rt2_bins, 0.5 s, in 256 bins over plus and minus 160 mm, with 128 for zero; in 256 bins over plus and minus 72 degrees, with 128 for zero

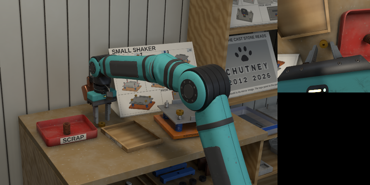R 881 -113 34, 0 0 -100, 14 99 0, 43. Camera -315 905 762, 65 -67 -36, -71 -71 3

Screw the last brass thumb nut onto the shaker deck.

0 128 128 115 128 128 128 156
